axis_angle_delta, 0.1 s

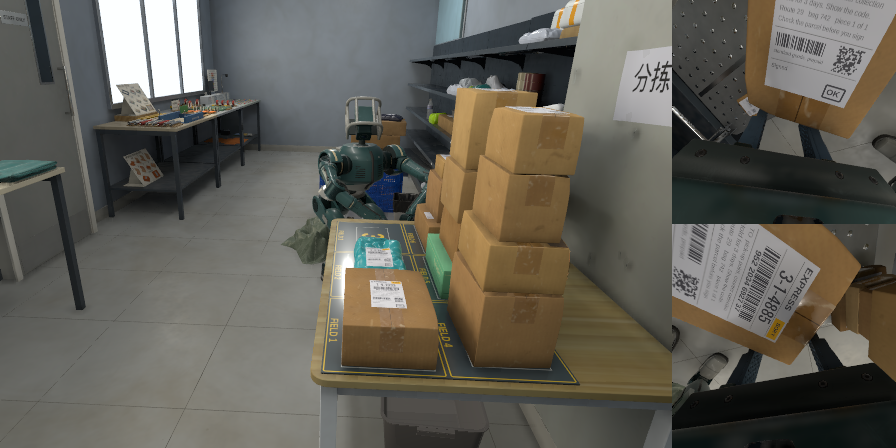R 471 -138 366, -2 -5 -100, 85 -53 1, 62. L 479 57 366, 16 10 -98, -95 -25 -18, 44. Base. Camera 2155 -1315 1307, -83 45 -34, 47 88 3

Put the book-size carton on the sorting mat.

right position: 0.0 1.1 4.9; rotation: 0.52 0.02 0.85 2.6; gripper: 5.6
left position: 0.4 -1.4 5.0; rotation: -0.86 0.00 0.50 1.7; gripper: 4.4
base: 0.0 0.0 0.0
